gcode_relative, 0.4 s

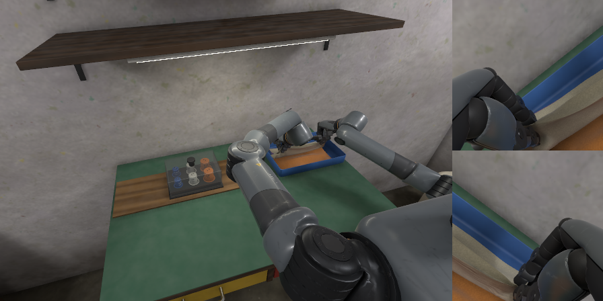R 721 -235 73, 21 1 -98, 98 0 21, 0, tips 17 32 123, 23 46 123, 6 43 123, -14 43 57. L 716 -46 69, 21 0 -98, -98 0 -21, 0, tips 16 -39 125, 24 -51 125, 6 -49 125, -14 -43 57. Base. Camera -55 386 715, 78 -18 -61, -25 -97 -4

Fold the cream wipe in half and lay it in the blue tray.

T1 G91 G1 X-22.4 Y-0.4 Z-17.8 A0.0 B-0.8 C0.0 S0.0
T2 G91 G1 X-21.2 Y-0.2 Z-18.5 A0.0 B-1.3 C0.1 S0.4
